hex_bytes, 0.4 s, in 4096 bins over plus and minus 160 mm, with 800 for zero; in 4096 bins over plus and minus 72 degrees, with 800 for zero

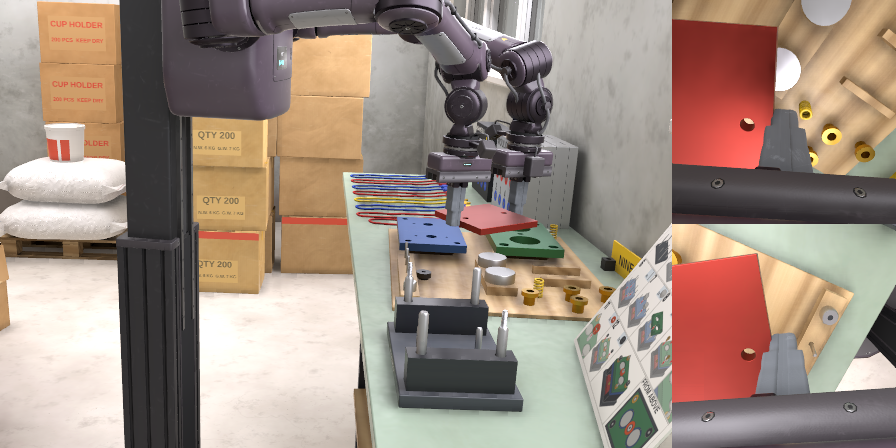R 228 322 1283, -4 100 -1, -91 -4 -41, 0. L 359 321 1349, -3 100 -1, 90 3 43, 0. Base. Camera 491, 1 26 97, 100 -3 0

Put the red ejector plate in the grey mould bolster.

805803800800800800FEF7FB7FE800800800800FFD8207A57BD
